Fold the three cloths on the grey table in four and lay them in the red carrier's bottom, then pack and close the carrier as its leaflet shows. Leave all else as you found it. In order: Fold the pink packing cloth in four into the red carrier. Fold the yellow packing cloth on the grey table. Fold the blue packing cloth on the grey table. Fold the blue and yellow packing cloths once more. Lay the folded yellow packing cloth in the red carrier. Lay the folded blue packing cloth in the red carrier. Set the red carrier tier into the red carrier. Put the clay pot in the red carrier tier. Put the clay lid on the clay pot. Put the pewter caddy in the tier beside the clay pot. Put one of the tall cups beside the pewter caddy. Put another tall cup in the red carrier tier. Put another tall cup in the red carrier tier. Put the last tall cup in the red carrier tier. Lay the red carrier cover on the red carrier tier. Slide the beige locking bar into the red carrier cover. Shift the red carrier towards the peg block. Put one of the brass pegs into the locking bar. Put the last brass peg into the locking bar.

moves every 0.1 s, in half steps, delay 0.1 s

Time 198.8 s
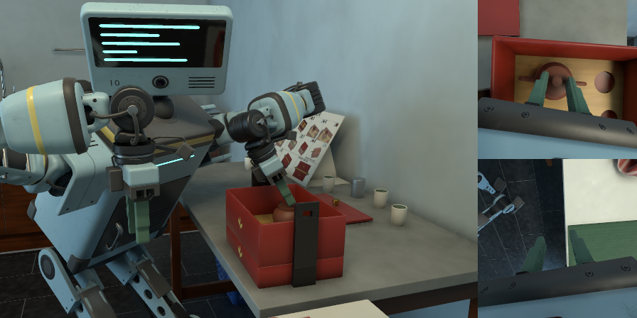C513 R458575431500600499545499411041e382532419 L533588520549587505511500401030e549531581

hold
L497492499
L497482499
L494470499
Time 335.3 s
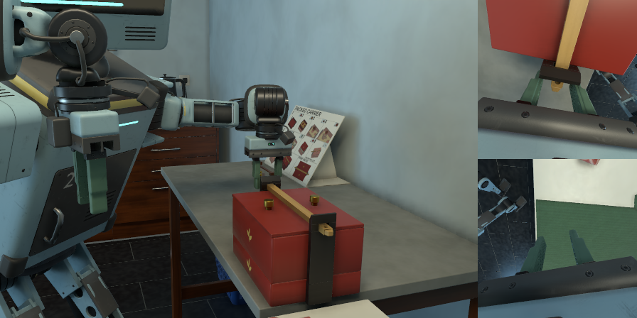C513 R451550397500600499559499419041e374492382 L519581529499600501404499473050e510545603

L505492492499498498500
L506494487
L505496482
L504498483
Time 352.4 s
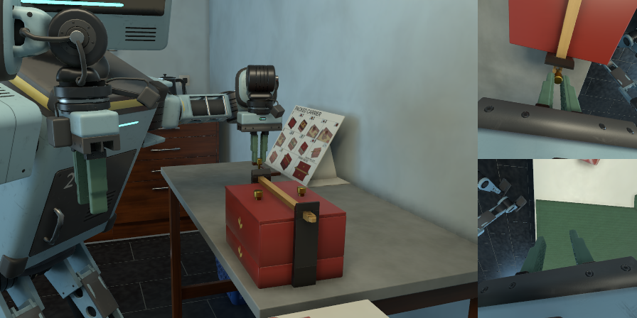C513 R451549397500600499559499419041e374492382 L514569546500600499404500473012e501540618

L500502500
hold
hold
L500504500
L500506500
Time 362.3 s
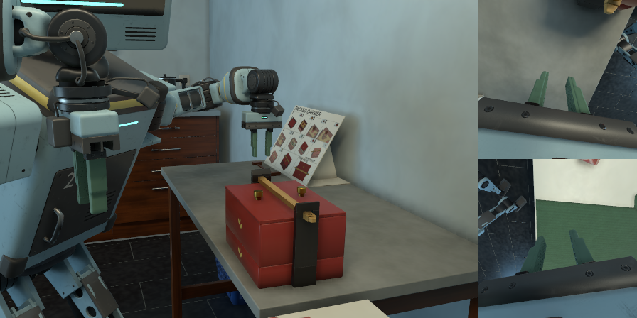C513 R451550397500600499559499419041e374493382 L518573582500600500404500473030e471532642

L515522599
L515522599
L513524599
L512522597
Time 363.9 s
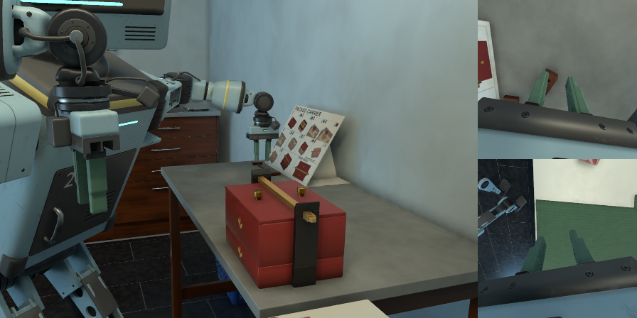C513 R451549397500600499559499419041e374492382 L524596664500600499404499473030e450528648

L499528584
L498522568
L499516548
L500508526
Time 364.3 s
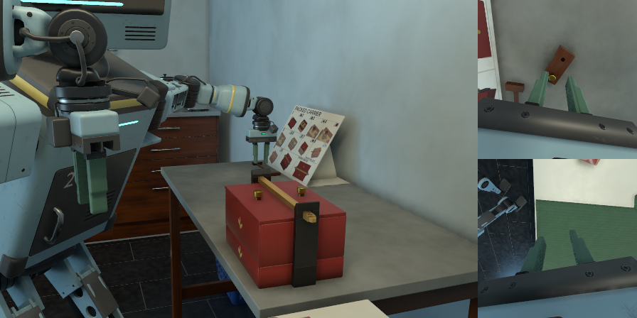C513 R451550397500600499559499419041e374492382 L523601679500600499404499473030e455530647

hold
hold
hold
L500506500
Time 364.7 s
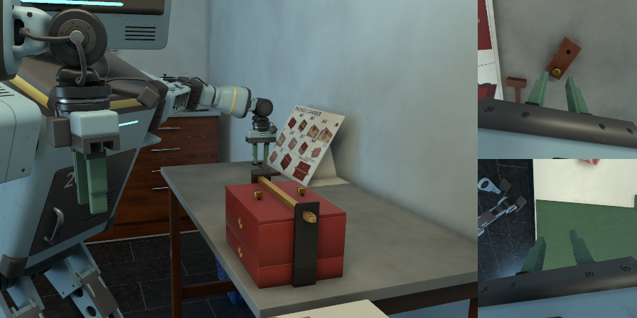C513 R451550397500600499559499419041e374492382 L523602682500600500404500473030e457531647

L500514500
L502524499
L502530499
L500532500
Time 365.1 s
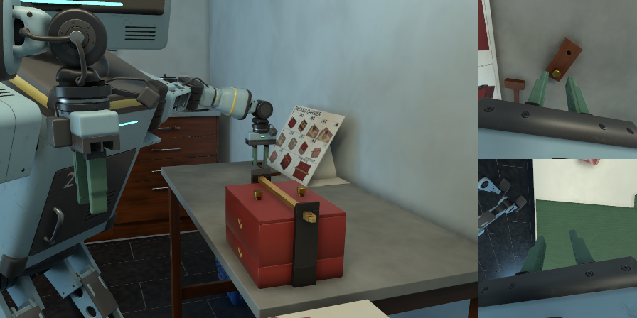C513 R451550397500600499559499419041e374492382 L524605682500600500404500473030e457531647

L500530500
L500524500
L500518500
L500510500
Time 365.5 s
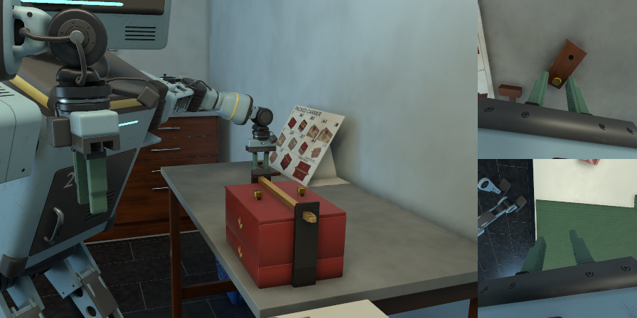C513 R451550397500600499559499419041e374492382 L524611682500600500404500473030e459533646

hold
hold
hold
L500500500500500500470
hold
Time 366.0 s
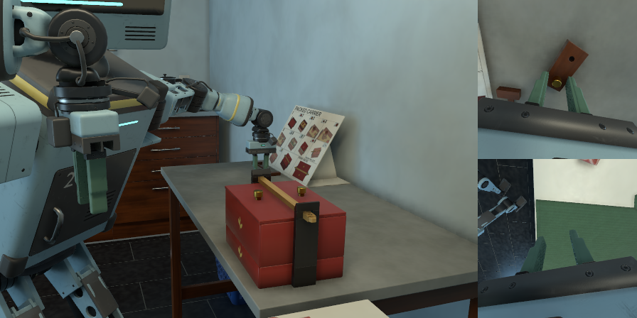C513 R451550397500600499559499419041e374492382 L524612682500600500404500473029e460533646

hold
hold
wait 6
L500496500
L500494500
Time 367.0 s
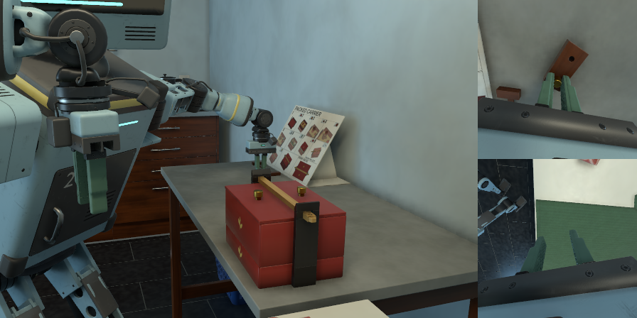C513 R451550397500600499559499419041e374492382 L524612682500600500404500473013e460533646

L498490501
L498486501
L500484500
L500480500
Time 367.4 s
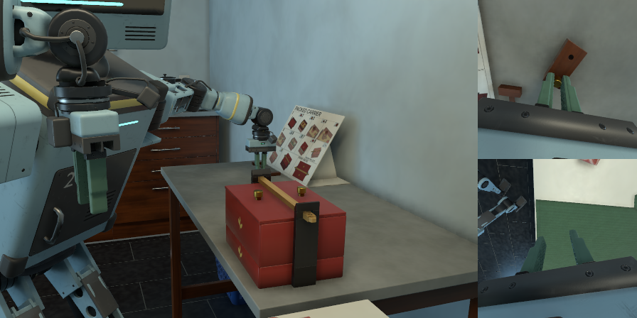C513 R451550397500600499559499419041e374492382 L523610682500600500404500473013e459532647

L500478500
L500474500
L499474498
L500472493
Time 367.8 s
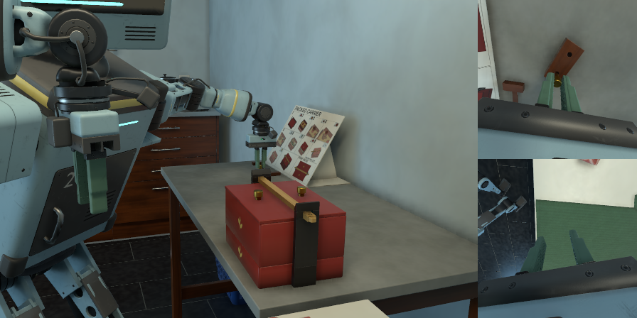C513 R451550397500600499559499419041e374492382 L524605682500600500404500473013e457531647

L505468473
L506462454e474492504
L506460439
L506458435
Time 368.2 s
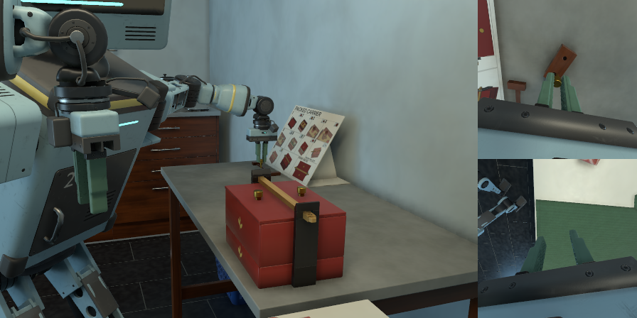C513 R451550397500600499559499419041e374492382 L524598677500600500404500473013e454529648

L508458434
L507460432
L508464424
L508468415
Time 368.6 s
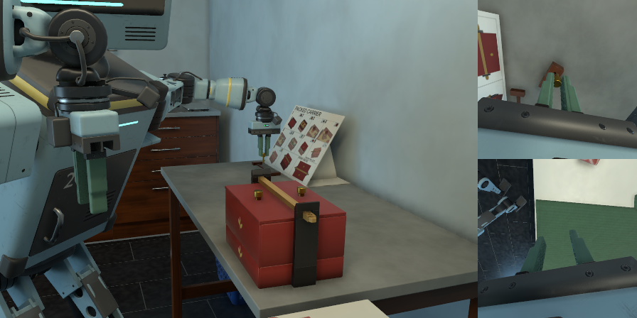C513 R451549397500600499559499419041e374492382 L526589662500600500404500473013e450526648

L508470408
L508470405e509504499
L510472404e518508498
L510472404e524508497
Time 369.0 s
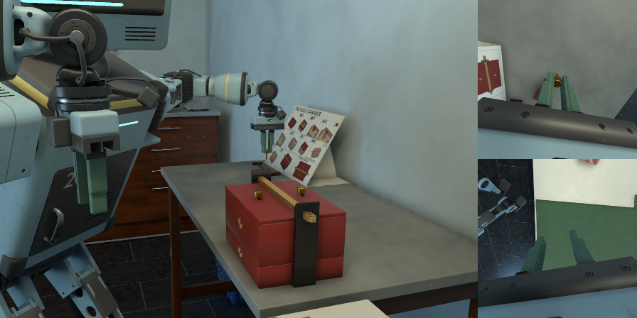C513 R451550397500600499559499419041e374492382 L527582643500600500404500473013e450526648

L507472403e526506496
L507472403e533508493
L508472405e541512490
L510470404e549516488
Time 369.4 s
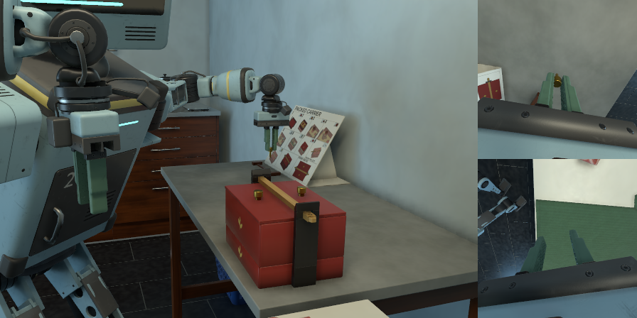C513 R451550397500600499559499419041e375492382 L529576622500600500404500473013e456527647

L509470402e556518484
L509472402
L509472402
L510470404500500500500
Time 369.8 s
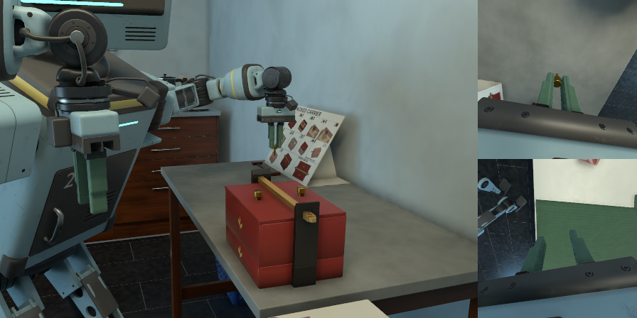C513 R451550397500600499559499419041e374492382 L531569598500600500404500473013e472532642

L510474404
L509480402
L508488400e576516445
L508494400e571514441
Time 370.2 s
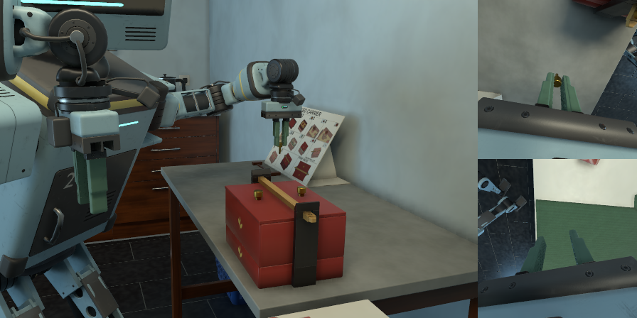C513 R451550397500600499559499419041e374492382 L533564579500600500404500473013e485536634

L508496400e568510436
L507500399e563500434
L507498399e553480438
L507498399e548468437
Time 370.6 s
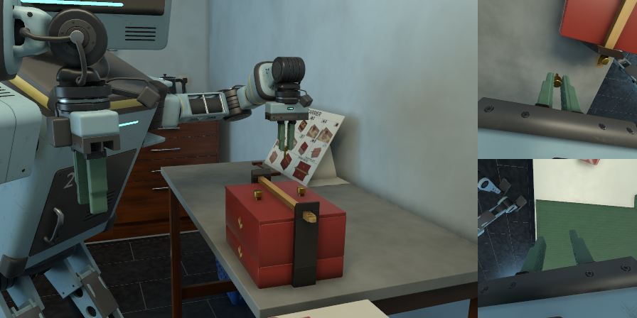C513 R451550397500600499559499419041e374492382 L534563558500600500404500473013e499538620

L508498400e544464432
L508498400e543472423
L507496399e538468422
L507498399e535476416
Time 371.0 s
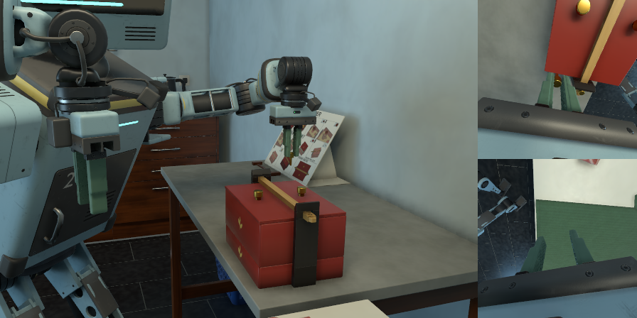C513 R451550397500600499559499419041e375492382 L535563536500600500404500473013e510531605

L508498400e531486414
L508498400e526490410
L508496400e520490409
L506498404e515490408
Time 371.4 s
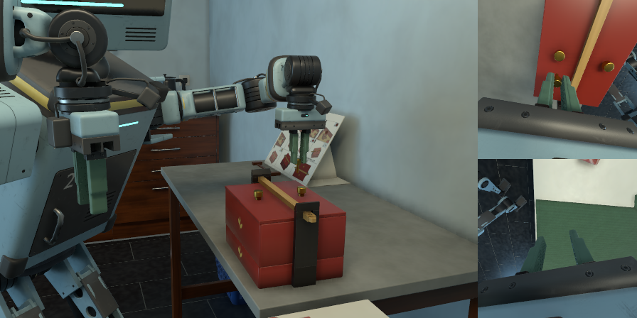C513 R451550397500600499559499419041e374492382 L537562514500600500404500473013e516527586

L502502413e508492419
L500498425
L498504433
L497502436
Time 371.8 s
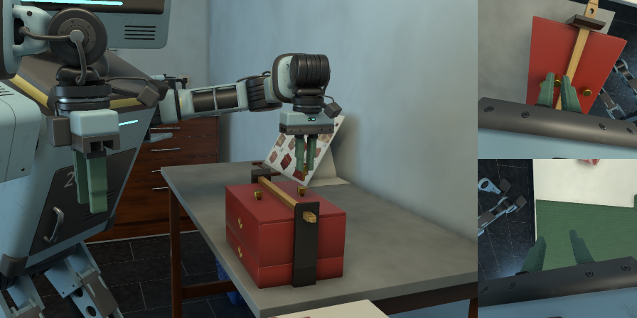C513 R451549397500600499559499419041e374492382 L537562495500600500404500473013e518525568

L498500433
L497500431
L498500433
L497502436
